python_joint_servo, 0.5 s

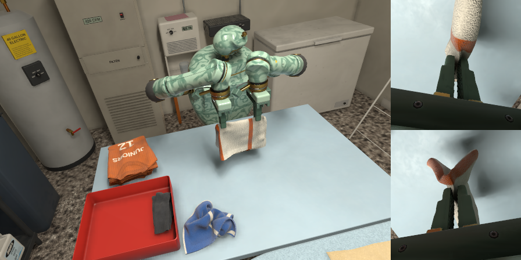R joints 133 28 -86 81 -122 137 97, 567 -146 1044, 1 1 -100, -100 3 -1, 7. L joints 130 1 -80 60 159 -142 27, 568 -8 1042, 1 2 -100, -100 4 -1, 6. Torso joints 152. Base. Camera 1290 -337 1584, -80 9 -60, 21 97 -12
right.servo_j([2.327, 0.481, -1.500, 1.409, -2.127, 2.396, 1.695])
right.gripper.move(0.007)
left.servo_j([2.269, 0.015, -1.391, 1.052, 2.772, -2.479, 0.469])
left.gripper.move(0.006)
torso.move(0.152)
base.move(0.000, 0.000, 0.000)

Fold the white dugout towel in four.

right.servo_j([2.328, 0.481, -1.501, 1.407, -2.126, 2.397, 1.693])
right.gripper.move(0.005)
left.servo_j([2.270, 0.015, -1.391, 1.051, 2.773, -2.480, 0.469])
left.gripper.move(0.007)
